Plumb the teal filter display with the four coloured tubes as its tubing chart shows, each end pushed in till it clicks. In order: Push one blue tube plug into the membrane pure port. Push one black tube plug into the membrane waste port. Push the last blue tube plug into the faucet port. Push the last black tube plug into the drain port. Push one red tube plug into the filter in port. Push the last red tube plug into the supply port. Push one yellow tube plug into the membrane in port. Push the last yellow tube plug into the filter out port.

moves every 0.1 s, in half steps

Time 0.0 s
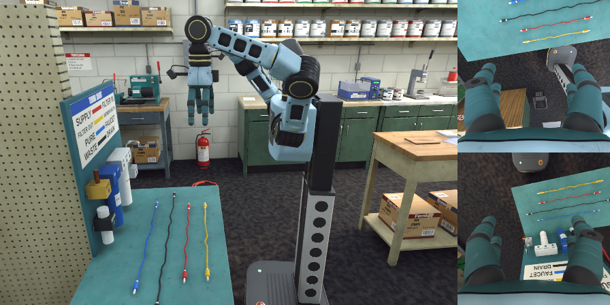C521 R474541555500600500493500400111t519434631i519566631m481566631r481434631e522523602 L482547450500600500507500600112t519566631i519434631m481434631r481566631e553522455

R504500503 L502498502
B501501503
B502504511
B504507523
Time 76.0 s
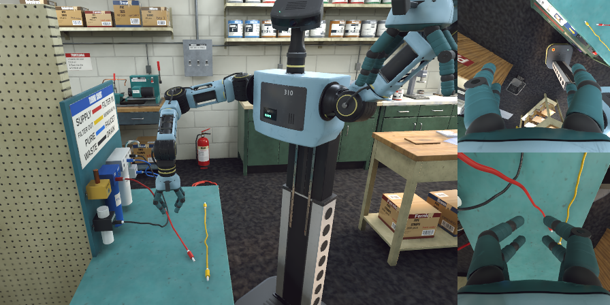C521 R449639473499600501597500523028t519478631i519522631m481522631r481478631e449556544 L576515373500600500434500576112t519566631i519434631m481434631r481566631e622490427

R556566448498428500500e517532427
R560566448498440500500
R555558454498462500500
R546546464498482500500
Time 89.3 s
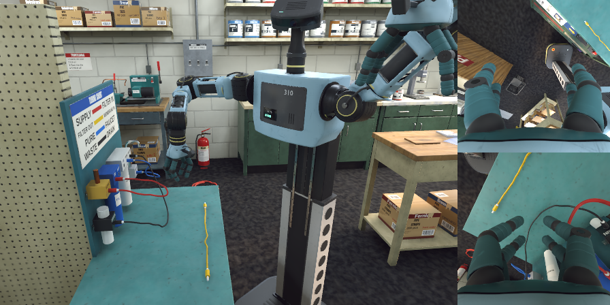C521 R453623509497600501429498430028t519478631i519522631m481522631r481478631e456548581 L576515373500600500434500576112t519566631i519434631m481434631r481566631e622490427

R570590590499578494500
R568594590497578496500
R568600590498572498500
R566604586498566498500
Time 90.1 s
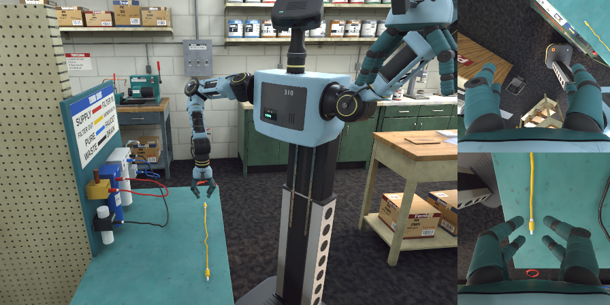C521 R472657533500600500401500489028t519478631i519522631m481522631r481478631e463553592 L575515374500600500434500576112t519566631i519434631m481434631r481566631e622490427

R511542511
hold
hold
hold
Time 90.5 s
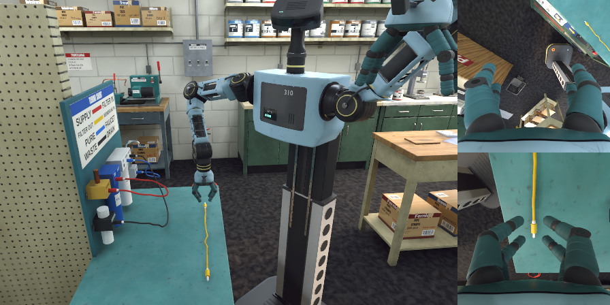C521 R473661534500600500401500490028t519478631i519522631m481522631r481478631e463556590 L575515374500600500434500576112t519566631i519434631m481434631r481566631e622490427

hold
hold
R500518502498500500500t500503499i500495499m500496499r500505499
R501536504494500499500t500510497i500484495m500485495r500516495
R501558506494500499500t500504499i500493498m500493498r500507498e489522477
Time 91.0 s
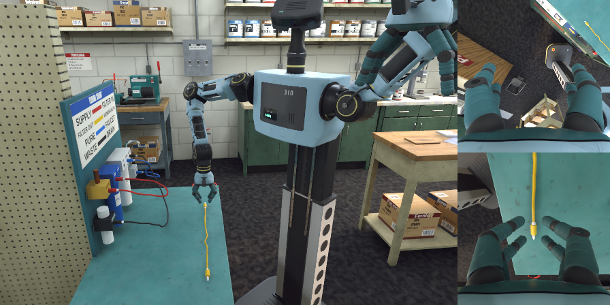C521 R473664534500600499401500490020t519481630i519518630m481518630r481482630e462557589 L576515373500600500434500576112t519566631i519434631m481434631r481566631e622490427

R501566506494500499500t500511497i500484494m500483494r500516494e486526472
R499562506t500497502i500507503m500506503r500494503
R501548506i500508503r500493503
R501528504498500500500
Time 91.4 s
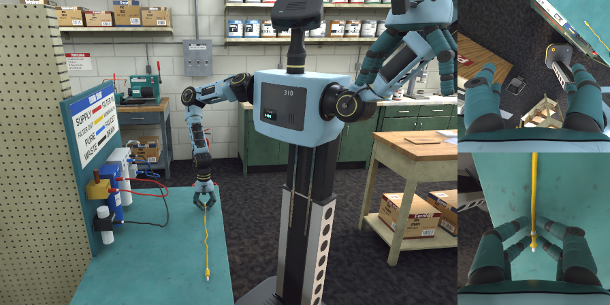C521 R473675535501600496401500490014t519484630i519514630m481514630r481486630e460561585 L575515373500600500434500576112t519566631i519434631m481434631r481566631e622490427

hold
R502504502
Rt500505500i500495500m500497501r500503501
Ri500495500
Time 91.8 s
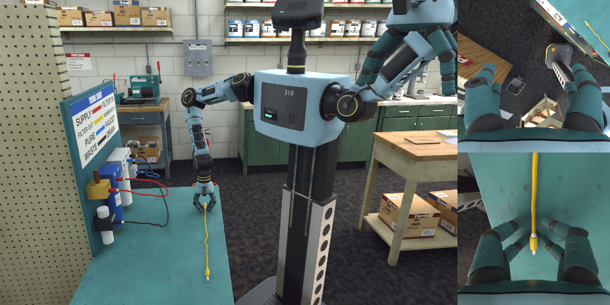C521 R473676535500600496401500490020t519482631i519518631m481516631r481484630e460562584 L576515373500600500434500576112t519566631i519434631m481434631r481566631e622490427

Rt500505500i500495500r500503501
Rt500505500i500495500m500495500r500505500
Rt500505500i500495500m500494500r500506500
Rt500505500i500495500m500494500
